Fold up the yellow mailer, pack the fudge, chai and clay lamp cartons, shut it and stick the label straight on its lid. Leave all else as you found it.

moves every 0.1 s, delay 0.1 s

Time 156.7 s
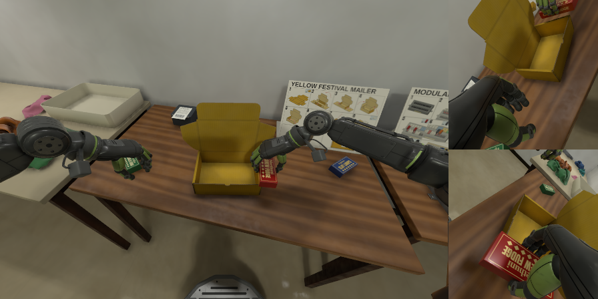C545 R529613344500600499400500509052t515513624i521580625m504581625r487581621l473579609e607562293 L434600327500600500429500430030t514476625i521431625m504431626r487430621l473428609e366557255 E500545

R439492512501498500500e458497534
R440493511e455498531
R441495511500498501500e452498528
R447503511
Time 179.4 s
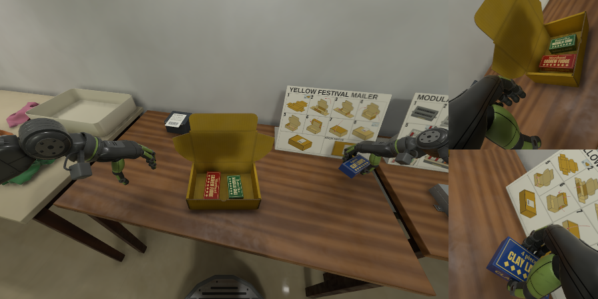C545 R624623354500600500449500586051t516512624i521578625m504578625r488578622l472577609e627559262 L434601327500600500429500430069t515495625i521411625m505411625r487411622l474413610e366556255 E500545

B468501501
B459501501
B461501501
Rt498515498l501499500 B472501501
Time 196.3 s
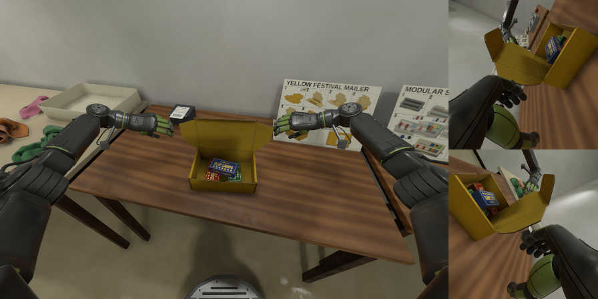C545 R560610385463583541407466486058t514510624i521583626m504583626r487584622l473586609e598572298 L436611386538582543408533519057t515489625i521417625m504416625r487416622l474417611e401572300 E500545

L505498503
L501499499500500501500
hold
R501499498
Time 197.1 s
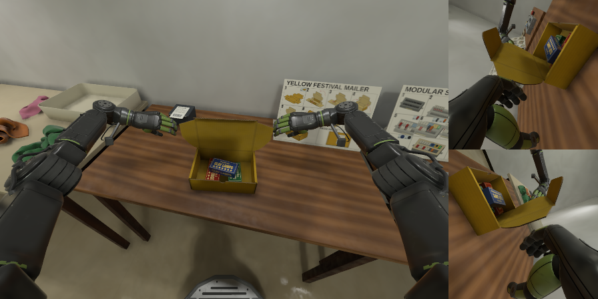C545 R560611387462583542407468480058t514510624i521583626m504583626r487584622l473586609e594571301 L437611387538583542407532521057t515489625i521417625m504416625r487416622l474417611e404571302 E500545

R498498498
L500499498
hold
hold
R500498498
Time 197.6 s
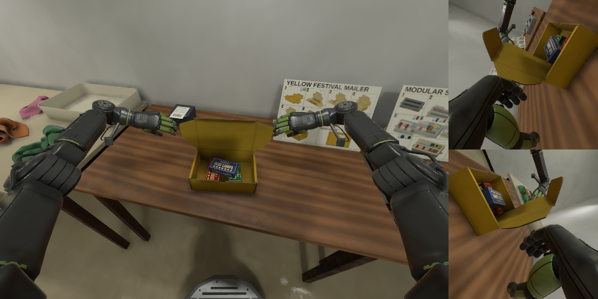C545 R560611387463583542407468480058t514510624i521583626m504583626r487584622l473586609e594571301 L437611387538583542407532521057t515489625i521417625m504416625r487416622l474417611e404571302 E500545

R499498497 L502499498
R497499492501502500500 L506499497500501500500
R495499487501503500500 L511499496500502499500
R494499484500504501500 L514498494501503499500
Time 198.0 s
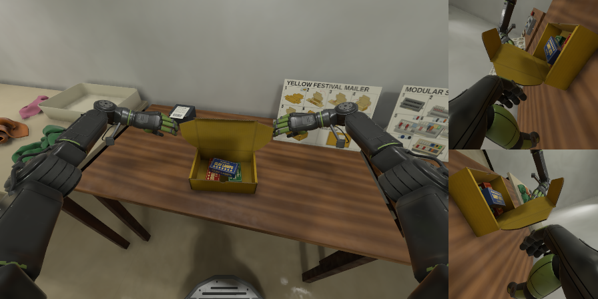C545 R559611384464582543407468482058t514510624i521583626m504583626r487584622l473586609e600573296 L439611387539582541408532522057t515489625i521417625m504416625r487416622l474417611e404572302 E500545

R493498484500504501500e519503484 L513498493501502499500
R493499484500504501500 L509499490500501499500
R493499484500504501500 L506500486
R493499485 L505499484e484503488
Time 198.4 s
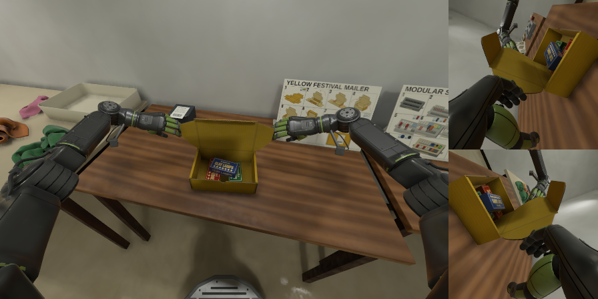C545 R556611379465582545406467488058t514510624i521583626m504583626r487584622l473586609e606574290 L443610384541582541409533524057t515489625i521417625m504418625r487416622l474417611e402574300 E500545

R494498484500501501500 L505499482
R493499483i500504500 L508499480500500500500m501496501
R491499482i500506499 L512499480500499500500
R488499482500500500500i500506499 L514499480500497499500m501493501
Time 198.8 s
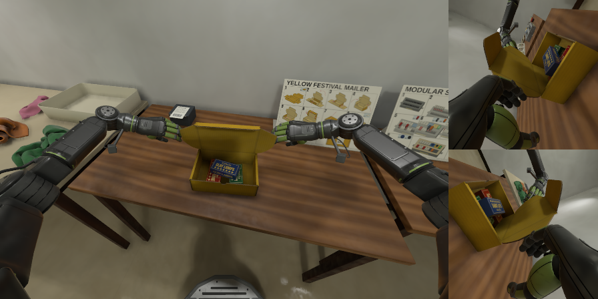C545 R554611371466582546406466490057t514510624i521580626m504583626r487584622l473586609e613575283 L446611375541582541409534523055t515489625i521417625m504421625r487416622l474417611e392576292 E500545

R485499481500501500500i500507499 L518500481500496498500m500492500
R484499482501503501500 L519501483500494497500m500493500
R482499483501505502500i500504500 L520501486501493496500m500494500
R480500485500506503500e506498492 L521500488500492496500
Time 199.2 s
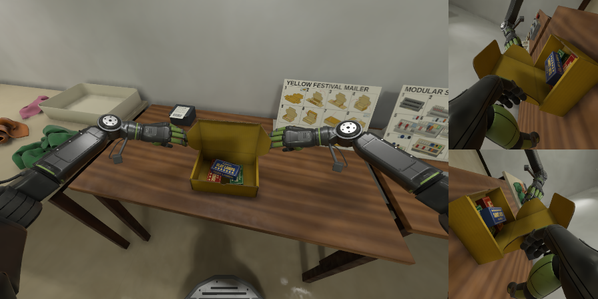C545 R547611364466581548407465493059t514510624i521585625m504583626r487584622l473586609e617575277 L454611368541580544409538515058t515489625i521417625m504415626r487416622l474417611e386580285 E500545

R479501488500507504500i501502500e504498495 L521500490500492496500m500497500
R477501491500508504500i501501500 L521501493500491495500
R476501492500508504500i500499500m501503500 L519501495500491495500m499499500e498502496
R476501494501509505500i500497500m501505500 L512500496
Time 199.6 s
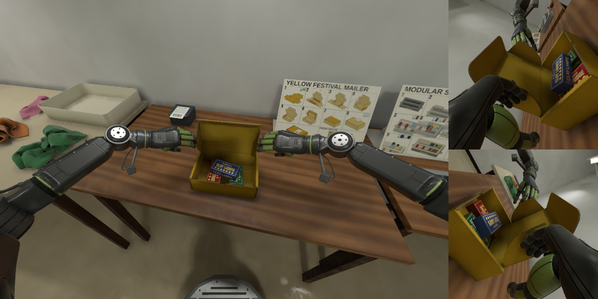C545 R538612360467579552409459505058t514510624i521586625m504580625r487583622l473586609e618574275 L463612366540577549411545503058t515489625i521417625m504415626r487416622l474417611e384581281 E500545

R478501497501509505500 L504500498m499499500
R485500498i500498500m501504500 L501500499500500500500m500499500
R494499500500501501500
Rm500502500r500503500 Lm501500500
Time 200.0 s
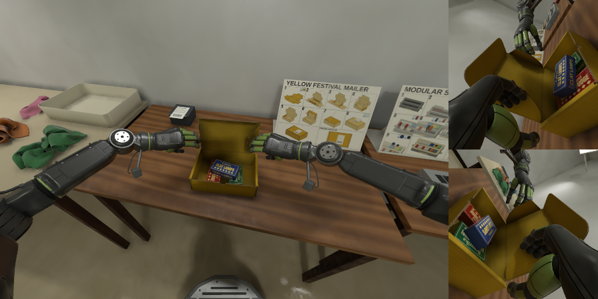C545 R532612360468577555412455512059t514510624i521584625m505584625r487582622l473586609e618574276 L464612365540577550411546502058t515489625i521417625m503415625r487416622l474417611e384581281 E500545

hold
R503499500r500503500 L497499499
R520499501500497498500r500503500 L480499503500502502500
R538498502500495497500m499500500r500503500 L462498507500505502500
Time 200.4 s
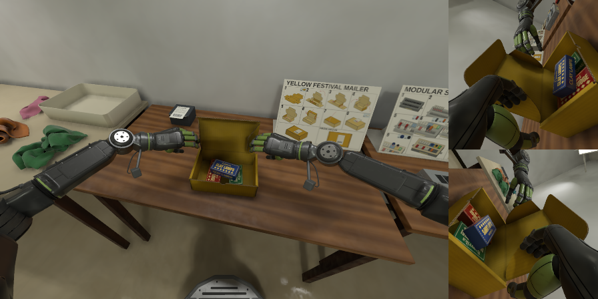C545 R536612360467577554411455510059t514510624i521584625m505585625r487585621l473586609e619575274 L460612366540577549410544503058t515489625i521417625m504416625r487416622l474417611e384581281 E500545

R546497504497496500500r500499500 L455496511497505500500
R544496507493497504500m499499500e503499495 L458495512492503497500
R529494510487500511500 L474492513486499491500m500501500
R513491512483504517500m500499500 L490492513480496485500
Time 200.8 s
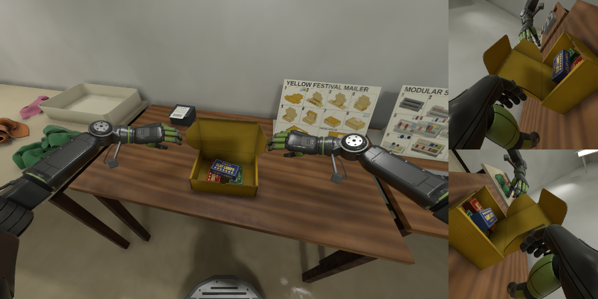C545 R552610363460580545414450512059t514510624i521583625m503584625r488584622l473586609e620576272 L444610371547580538414550501058t515489625i521417625m504416625r487416622l474417611e386580284 E500545

R505491512480506520500 L497492512478494483500
R503492511480507520500e488517509 L499492511477493483500
R503492510480507520500e485523508 L499491511477493483500
R503493510480507520500e483524507 L499492510478494483500e522507515
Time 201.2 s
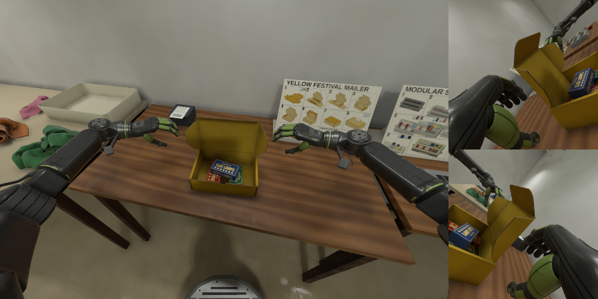C545 R553607367439575526434434537059t514510624i521583625m504584625r488584622l473586609e615582275 L444607376564575517430566473058t515489625i521417625m504416625r487416622l474417611e393581291 E500545

R503492511481507520500m500499500e482523508 L500493511478494483500e523507514
R502494511481507520500e483520507 L500495510477493483500e521507513
R502494511480507520500e484517506 L500493510477493484500e519504512
R502493510480507520500e485515506 L500494510478494484500e519504511
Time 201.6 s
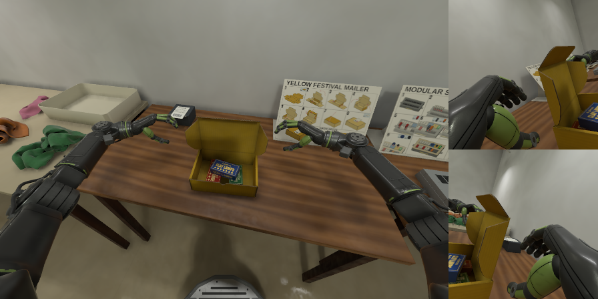C545 R554604372420559513461433563059t514510624i521583625m504583625r488584622l473586609e608591278 L444604380581559501452567443058t515489625i521417625m504416626r487416622l474417611e402584296 E500545

R502494510480507520500e487514504 L500494509478494483500
R502494509482506519500e488511503 L500495509479494484500
R501495505489504511500e492507502 L500495505487496490500
Re497503501
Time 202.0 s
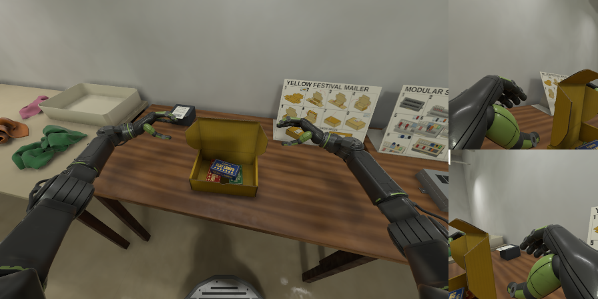C545 R554601376409540508482444581059t514510624i521583625m504583625r488584622l473586609e603596279 L445601384592539494471556423058t515489625i521417625m504416625r487416622l474417611e407585299 E500545

hold
R499499498501500500500
hold
hold
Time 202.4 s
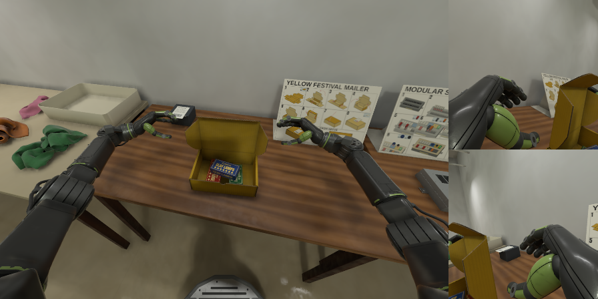C545 R554601376408539508483444581059t514510624i521583625m504583625r488584622l473586609e603596279 L445601384592539494471556423058t515489625i521417625m504416626r487416622l474417611e406585298 E500545

hold
hold
hold
L501498498
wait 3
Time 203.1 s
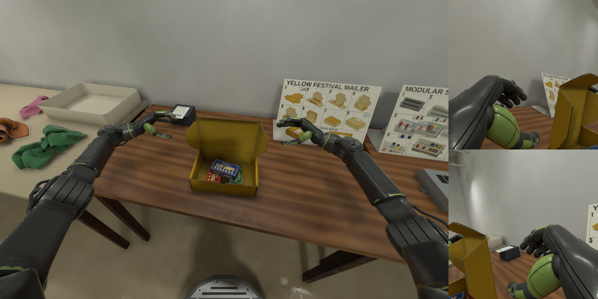C545 R554601376408539508483444581059t514510624i521583625m504583625r488584622l473586609e603596279 L445601384592539494471556423058t515489625i521417625m504416625r487416622l474417611e406585298 E500545

B500504495
B499516482
B499530467
B499537459
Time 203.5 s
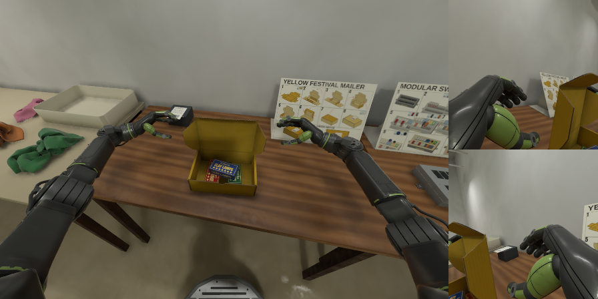C545 R553601376408539508483444581059t514510624i521583625m504583625r488584622l473586609e601596278 L444600384592540494471556423058t515489625i521417625m504416625r487416622l474417611e404585298 E500545

B499533464
L499499499 B499520478
hold
hold
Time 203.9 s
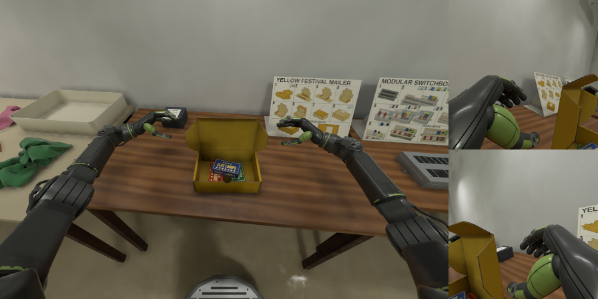C545 R555601376409540508483444581059t514510624i521583625m504583625r488584622l473586609e606596279 L446601384592539494471556423058t515489625i521417625m504416625r487416622l474417611e409585299 E500545

hold
hold
R495497498
hold
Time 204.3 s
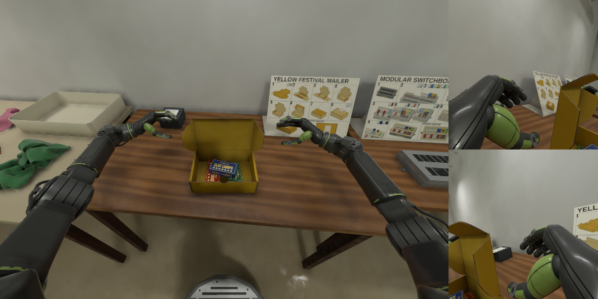C545 R554601376408539508483444581059t514510624i521583625m504583625r488584622l473586609e603596279 L445601384592539494471556423058t515489625i521417625m504416625r487416622l474417611e406585298 E500545

hold
hold
hold
R498500500 L503500498
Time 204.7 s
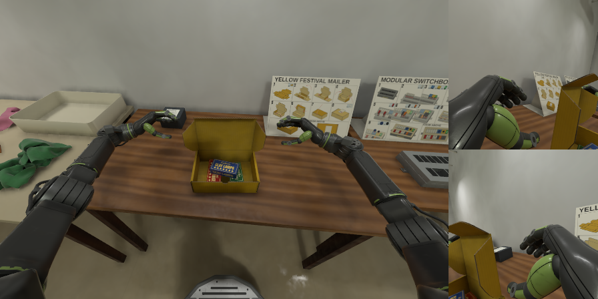C545 R554601376408539508483444581059t514510624i521583625m504583625r488584622l473586609e603596279 L445601384592539494471556423058t515489625i521417625m504416625r487416622l474417611e406585298 E500545

R487503504500497500500 L512504493500497500500
R475508509500495500500 L521509488500495500500e489529473
R471508508500495500500 L524508486500495500500e493528475
R472505502500495500500 L525504489e498518485
